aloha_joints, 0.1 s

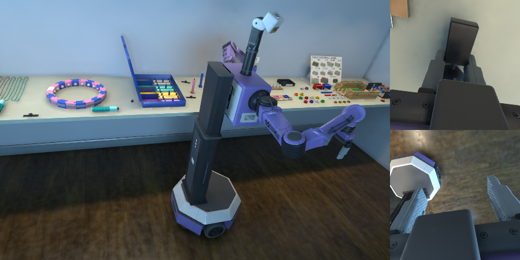R joints 103 103 96 117 43 139 142, 350 -481 250, 0 0 -100, 0 -100 0, 94. L joints 130 67 8 62 -32 -73 -5, 440 669 57, 0 0 -100, 2 -100 0, 32. Torso joints 689. Base. Camera -686 -1198 937, 32 77 -56, 95 -28 14
[2.276, 1.174, 0.139, 1.074, -0.560, -1.271, -0.083, 0.34, 1.806, 1.790, 1.672, 2.038, 0.753, 2.420, 2.479, 1.00, 0.689, 0.000, 0.000, 0.000]

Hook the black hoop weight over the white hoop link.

[2.558, 1.157, -0.004, 1.247, -0.618, -1.347, 0.077, 0.00, 1.806, 1.792, 1.670, 2.036, 0.754, 2.417, 2.479, 1.00, 0.690, 0.000, 0.000, 0.000]
